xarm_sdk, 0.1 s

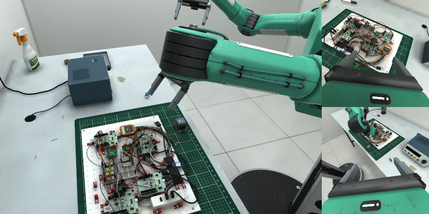R 605 -74 313, -10 78 -62, 97 21 10, 110. L 546 292 150, 28 68 -67, 91 -42 -5, 109. Camera 211 916 662, 37 -70 -61, -88 -47 0
right.set_servo_cartesian([605.3, -73.9, 312.7, 170.9, -51.5, 109.2])
right.set_gripper_position(850)
left.set_servo_cartesian([546.4, 292.3, 150.0, -175.8, -47.6, 62.0])
left.set_gripper_position(844)

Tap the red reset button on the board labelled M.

right.set_servo_cartesian([605.3, -73.7, 312.8, 170.8, -51.4, 109.2])
left.set_servo_cartesian([542.6, 283.3, 171.1, -175.6, -47.4, 62.0])
left.set_gripper_position(850)
